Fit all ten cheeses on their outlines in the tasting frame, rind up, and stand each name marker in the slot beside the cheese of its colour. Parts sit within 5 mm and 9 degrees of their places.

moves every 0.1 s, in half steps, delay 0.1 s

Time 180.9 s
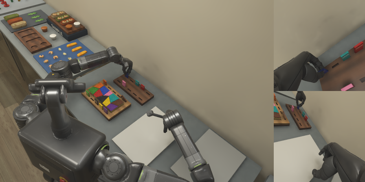C547 R557720396499600500530500595034t515513624i515581626m506543574r490540566l478539560e576681298 L502733509500600500428500431004t515465625i524447625m507447626r490460566l479461559e413691457

L496496499t501487496i499506499m499503498r500500497l501500497
L496484497t501489496i499506498m499504498r500500497l501500497
L496470497t501489497m500505498r500500497l501500497
L489450490r500500497
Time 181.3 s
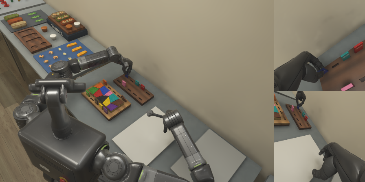C547 R557720396499600500530500595034t515513624i515581626m506543574r490540566l478539560e576681298 L502732509500600500428500431002t515463624i524447626m506446625r490460563l479461557e413691457

L477440477i498506498r500500497l500500498
L456452453
L437476431r500499497l500500498e414490506
L420496412e393498501
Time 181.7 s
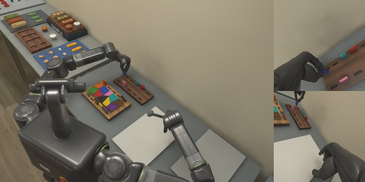C547 R557720396499600500530500595034t515513624i515581626m506543574r490540566l478539560e576681298 L497722503500600501428501431002t515463625i523447626m507446625r490460560l479461554e408687458

L413498403
L414500405r499499498l500499499
L423502414
L446510440
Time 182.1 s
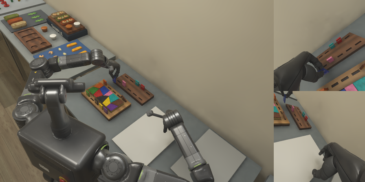C547 R557720396499600500530500595034t515513624i515581626m506543574r490540566l478539560e576681298 L481722485500600501428501431002t515463625i523447626m507446625r490459557l479460552e387687458

L467518461r500499499l500499499
L484524482
L493524493
L498518500
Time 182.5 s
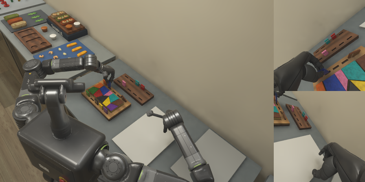C547 R557720396499600500530500595034t515513624i515581626m506543574r490540566l478539560e576681298 L475726478500600501428501431002t515463625i523447626m507446625r490458556l478459551e379689456

L498510500
hold
L498500500
hold
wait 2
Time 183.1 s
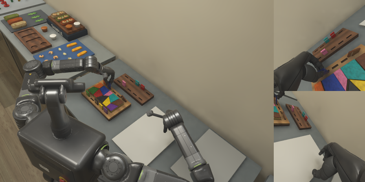C547 R557720396499600500530500595034t515513624i515581626m506543574r490540566l478539560e576681298 L475728478500600500428500431002t515463625i523447626m507446625r490458556l478459551e379691456

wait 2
L498498500500498500500
L498500500501494496500
L500500500501492494500
L500500502501490494500
L500500502501492496500
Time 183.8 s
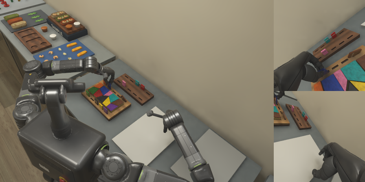C547 R557720396499600500530500595034t515513624i515581626m506543574r490540566l478539560e576681298 L475728478502600500430502428002t515463625i523447626m507446625r490458556l478459551e378691456

hold
L498504500e500494500
L498506498
L498506500
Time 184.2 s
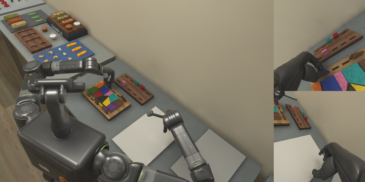C547 R557720396499600500530500595034t515513624i515581626m506543574r490540566l478539560e576681298 L475729479503600501433503426002t515463625i523447626m507446625r490458556l478459551e378691456

L498508498
L498510500
L498510500
L498506500
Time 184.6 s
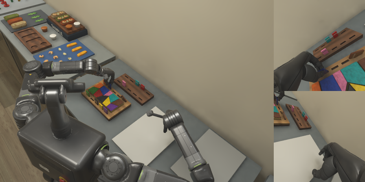C547 R557720396499600500530500595034t515513624i515581626m506543574r490540566l478539560e576681298 L475731479503600501433503426002t515463625i523447626m507446625r490458556l478459551e378691455

hold
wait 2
L498500500t501494498i499503499m500502499
Lt500501500i500501500m500501500
Li500499500m500499500
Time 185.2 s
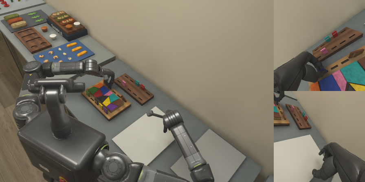C547 R557720396499600500530500595034t515513624i515581626m506543574r490540566l478539560e576681298 L475732479503600501433503426002t515463625i523447626m507446625r490458556l478459551e378692455

L498496500t500501500i500498500m500498500
L498484500t500501500i500497500m500497500
L500470500t500503500i500497500m500497500
L510460503t500508500i500490500m500492500r500500503l500501502
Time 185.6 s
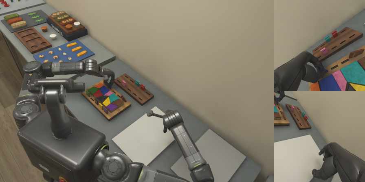C547 R557720396499600500530500595034t515513624i515581626m506543574r490540566l478539560e576681298 L475731479503600501433503426006t515465625i523445626m507444626r490458556l478459551e378692455

L525460508500502502500t500509500i500488500m500490500r500501504l501502505
L552472519500504502500t500505500r500503504
L579486527499506504500r500501505
L592502533499508504500l500500502
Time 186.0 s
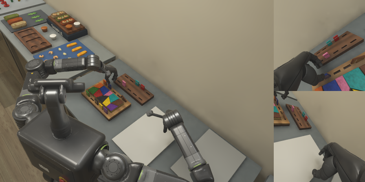C547 R557720396499600500530500595034t515513624i515581626m506543574r490540566l478539560e576681298 L480725480503600501432502427025t515474625i523433626m507434625r490459560l479461555e384689457

L587510530499508504500r500500504l500500502
L561516523r500500502
L535520513r500500502l500500502
L511516506i500501500
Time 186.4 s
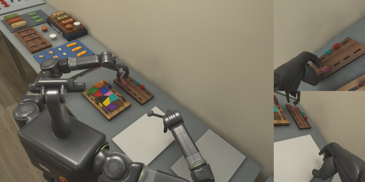C547 R557720396499600500530500595034t515513624i515581626m506543574r490540566l478539560e576681298 L496726486500600499428499430026t515474625i523432626m507433626r490460565l478461558e401689458

L502508500r500500501
L498502500
Le498494502
hold
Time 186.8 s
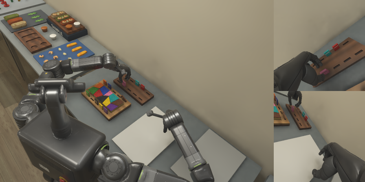C547 R557720396499600500530500595034t515513624i515581626m506543574r490540566l478539560e576681298 L498729487500600500429500430026t515474625i523433626m507433626r490460566l478461559e403690458

hold
hold
hold
hold
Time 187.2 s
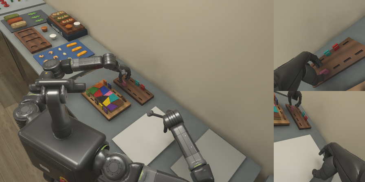C547 R557720396499600500530500595034t515513624i515581626m506543574r490540566l478539560e576681298 L498729487500600500429500430026t515474625i523433626m507433626r490460566l478461559e402689459

L498506498t500494500i500507500m500506500
L498512498
L498516498500502500500t500494499i500508499m500506499
L496514499t500494499i500508499m500506499
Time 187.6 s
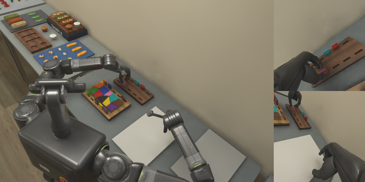C547 R557720396499600500530500595034t515513624i515581626m506543574r490540566l478539560e576681298 L498730487500600500429500430015t515469625i523439626m507438626r490460566l478461559e402690459

L496512499t500495500m500505500
L496508499i500505500m500504500
Lt500496500i500505500m500505500
Lt500501500i500500499m500505500
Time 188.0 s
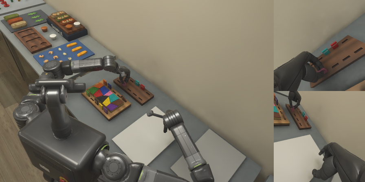C547 R557720396499600500530500595034t515513624i515581626m506543574r490540566l478539560e576681298 L498733487500600500428500431005t515464625i524445626m507444625r490460566l478461559e402692458

Li500499499m500505500
L498496500t501494498i499503499m499500499
L498486500t501487496i499506499m499501498r500500498l501500498
L496472497t501485496i499507499m499502498r500500497
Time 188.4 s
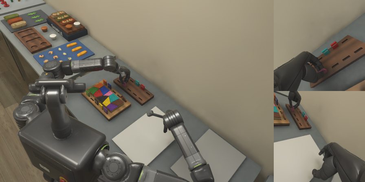C547 R557720396499600500530500595034t515513624i515581626m506543574r490540566l478539560e576681298 L498733487500600500428500431003t515464624i524446625m506446625r490460566l478461559e402692458

L489452490t501488497i499507498m500505498l501499497
L480442481r500500497
L463452460i498507497r500500497l501500498
L447474444r500500497l500500498
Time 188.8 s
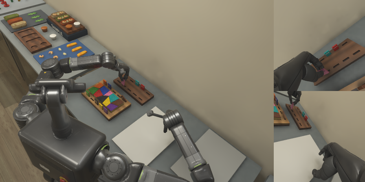C547 R557720396499600500530500595034t515513624i515581626m506543574r490540566l478539560e576681298 L496724485500600500428500431002t515463625i525447626m507445626r490460562l479460556e401688459

L437492432e440492496
L439500435498498500500r500500497l500500498
L453510449
L470522469r500499497l500499498
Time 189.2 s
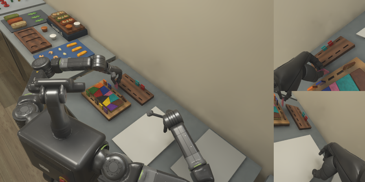C547 R557720396499600500530500595034t515513624i515581626m506543574r490540566l478539560e576681298 L485722473501600500429501430002t514463625i524448626m507445626r490460559l479460553e390687458

L486524486
L495522495
L498514498t502489496r499499499l500499499
L498508500
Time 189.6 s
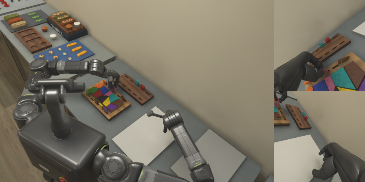C547 R557720396499600500530500595034t515513624i515581626m506543574r490540566l478539560e576681298 L483727470500600499429500430002t514463625i524448626m507445626r490459557l478459552e386689457

hold
Lm499505497r500498499
L498500500
hold
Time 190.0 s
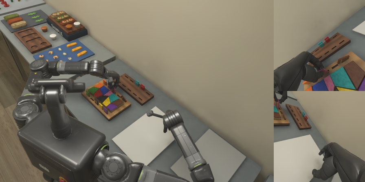C547 R557720396499600500530500595034t515513624i515581626m506543574r490540566l478539560e576681298 L483728470500600499429500430002t515463624i524448626m506445625r490457556l478458551e386690457

hold
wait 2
L498498502500498498500
L498498502501492496500
L498500502501486494500
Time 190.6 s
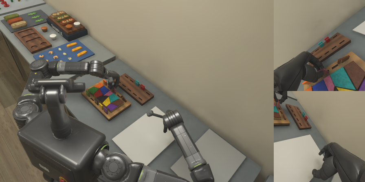C547 R557720396499600500530500595034t515513624i515581626m506543574r490540566l478539560e576681298 L483728470501600499429500429002t515463624i524448626m506445625r490457556l478458551e386690457

L500500502501482492500
L500502502501486494500
hold
L498504500
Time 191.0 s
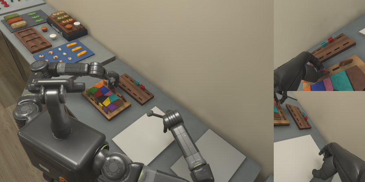C547 R557720396499600500530500595034t515513624i515581626m506543574r490540566l478539560e576681298 L483729471505600500437503423002t515463624i524448626m506445625r490457556l478458551e386691457

L498506500
L498508500
L498508500
L498508500
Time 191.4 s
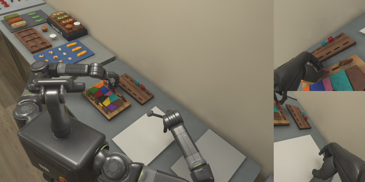C547 R557720396499600500530500595034t515513624i515581626m506543574r490540566l478539560e576681298 L483730471505600500437503423002t515463624i524448626m506445625r490457556l478458551e386692457

L498508500t503489497i498507497
L498506500
hold
hold
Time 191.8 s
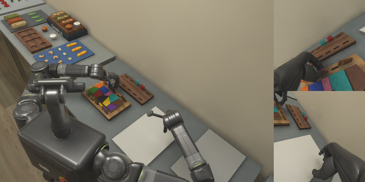C547 R557720396499600500530500595034t515513624i515581626m506543574r490540566l478539560e576681298 L483732471505600500437503423002t515463625i524448625m506445625r490457556l478458551e386693457

hold
L496500499t501494499i499504499m500502499
Lt500501500i500501500m500501500
Li500499500m500499500
L498498500t500501500i500498500m500498500
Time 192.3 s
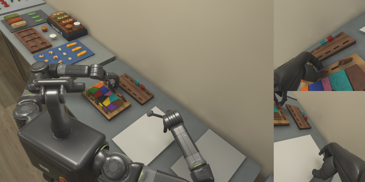C547 R557720396499600500530500595034t515513624i515581626m506543574r490540566l478539560e576681298 L483732471505600500437503423004t515465625i524447626m506445625r490457556l478458551e386693457

L498484500t500501500i500497500m500497500
L500468500t500503500i500497500m500497500
L509458505t500508500i500490500m500492500r500502504l500501503e514474504
L526460514500502500500t501508500i500488500m500491500
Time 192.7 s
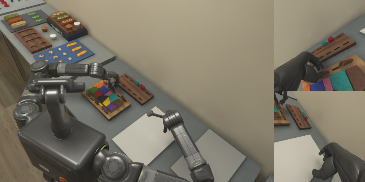C547 R557720396499600500530500595034t515513624i515581626m506543574r490540566l478539560e576681298 L483729471505600500437503423009t514467625i524444626m506442625r490457556l478458551e386692457

L556474530500504502500r500502507l501502506
L587488545499508504500m500496500r500500504
L609498558501510504500r500500504l500500503
L620498563501512504500l500500502
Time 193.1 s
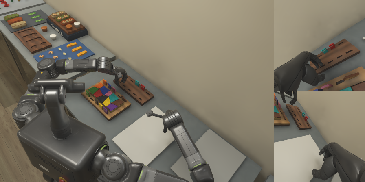C547 R557720396499600500530500595034t515513624i515581626m506543574r490540566l478539560e576681298 L496724477503600500434502425026t515474625i524433626m506433625r490459563l479461557e397688458

L615502561502510502500r500500502
L596506552502508502500e608492479
L564514535502506500500r500501501l501500501
L533518521r500501501
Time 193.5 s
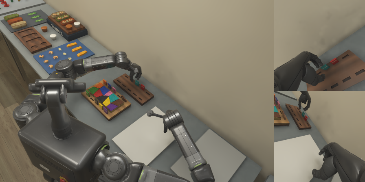C547 R557720396499600500530500595034t515513624i515581626m506543574r490540566l478539560e576681298 L517726488500600499429499429027t515474625i524433626m506432625r490459565l478461559e420687456

L511516510
L501510504
hold
hold
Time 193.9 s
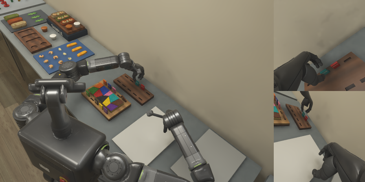C547 R557720396499600500530500595034t515513624i515581626m506543574r490540566l478539560e576681298 L520729490500600500428500430027t515474625i524433626m506432625r490460566l479461559e425688454

hold
L498504498t500495499i500504499m500503500
L498512498t500493499i500506499m500505500
L498516500i499505500m500505500
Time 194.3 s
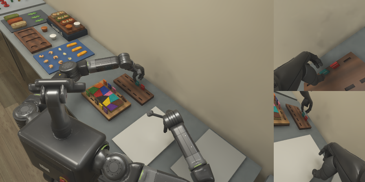C547 R557720396499600500530500595034t515513624i515581626m506543574r490540566l478539560e576681298 L520729490500600500428500430023t515472625i524435625m506434625r490460566l479461559e425689454

L498514500t500496500i499504500m500505500
L498510500t500497500i500504500m500505500
L498508498t500497500i500505500m500505500
Lt500496500m500505500
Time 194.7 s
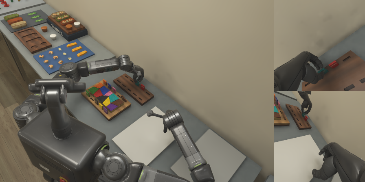C547 R557720396499600500530500595034t515513624i515581626m506543574r490540566l478539560e576681298 L520732490500600500428500430011t515466624i524441625m506441625r490460566l479461559e425690454

L496500499i500504500m500505500
Lt500496500i500505500m500505500
Lt499500500i500505500m500505500
Lt500498499i500501499m500501499
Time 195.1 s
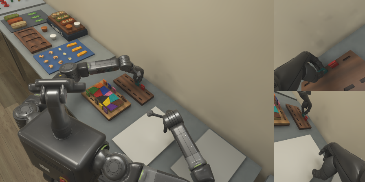C547 R557720396499600500530500595034t515513624i515581626m506543574r490540566l478539560e576681298 L520733490500600500428500430004t515464625i524445626m507446626r490460566l479461559e425691454

L498496500500500502500t500493498i499501499m500502498r500500499l500500499
L498484500t501487496i499502499m499503498r500500497l500500497
L496468497i499504499m499505498
L487450490i499506498r500500497l501500497
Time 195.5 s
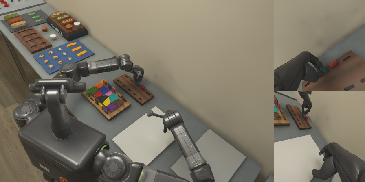C547 R557720396499600500530500595034t515513624i515581626m506543574r490540566l478539560e576681298 L520731490499600500428500430002t515462624i524445626m506446626r490460564l479461557e426690454

L475442478m500506497r500500497
L456454457l501499498e449476515
L434476436r500500497l500500498
L413494417
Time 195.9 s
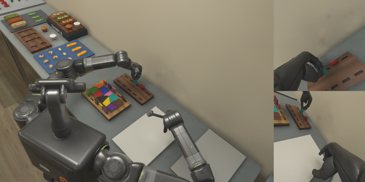C547 R557720396499600500530500595034t515513624i515581626m506543574r490540566l478539560e576681298 L515723485500600500428500430002t515462624i524445625m507446625r490460560l479460555e421686456

L406498408r500499497l500500498
L406500408
L418500420e429498502
L441508443r499499499l500499499
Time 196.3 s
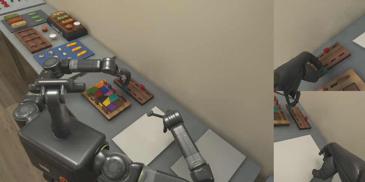C547 R557720396499600500530500595034t515513624i515581626m506543574r490540566l478539560e576681298 L497722468500600501429501430002t515462624i524445625m507446625r490459557l479460553e403687459

L465518465
L482526483
L493524495r500499499l500499499
L496516499
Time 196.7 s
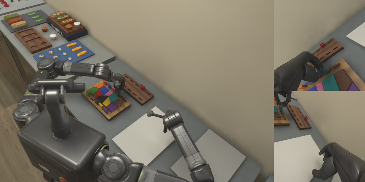C547 R557720396499600500530500595034t515513624i515581626m506543574r490540566l478539560e576681298 L491726461500600500428500430002t515462624i524445625m507446625r490458557l478459552e396688459

L498508500
L498502500
L498502500
hold
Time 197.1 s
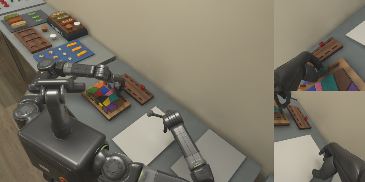C547 R557720396499600500530500595034t515513624i515581626m506543574r490540566l478539560e576681298 L491728461500600500428500430002t515462624i524445625m507446625r490458556l478458551e396689458

hold
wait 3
L496498499502500498500
L496498499505502495500
L496500499507504493500
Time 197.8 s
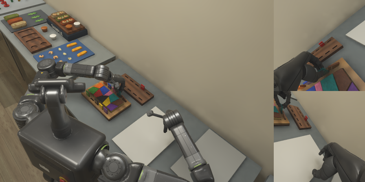C547 R557720396499600500530500595034t515513624i515581626m506543574r490540566l478539560e576681298 L491728462500600501428501430002t515462624i524445625m507446625r490458556l478458551e396689458

L498500500507504491500
L498502500505504493500
hold
L498502500
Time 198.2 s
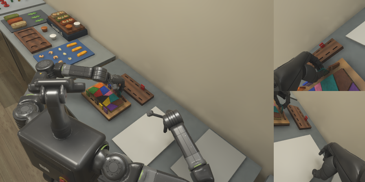C547 R557720396499600500530500595034t515513624i515581626m506543574r490540566l478539560e576681298 L491729462505600505427507432002t515462624i524445625m507446625r490458556l478458551e393691458

L498504500
L498508500
L496510499
L496510499
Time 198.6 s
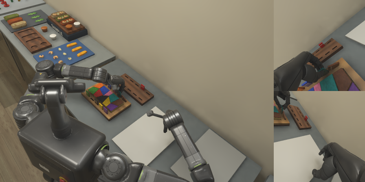C547 R557720396499600500530500595034t515513624i515581626m506543574r490540566l478539560e576681298 L491730462505600505427507432002t515462624i524445625m507446625r490458556l478458551e393692458

L496508499
L498506500
hold
hold
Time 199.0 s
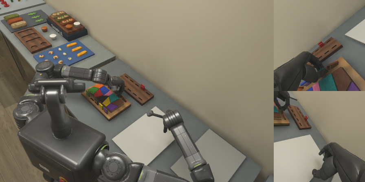C547 R557720396499600500530500595034t515513624i515581626m506543574r490540566l478539560e576681298 L491732462505600505427507432002t515462624i524445625m507446625r490458556l478458551e393693458

hold
Lt501493498i499504498m499504498r500499500
L498500500t500497499i500501499m500501499r500499500
Lt500501500i500499500m500499500r500501500
L498498500t500501500i500499500m500499500r500501500
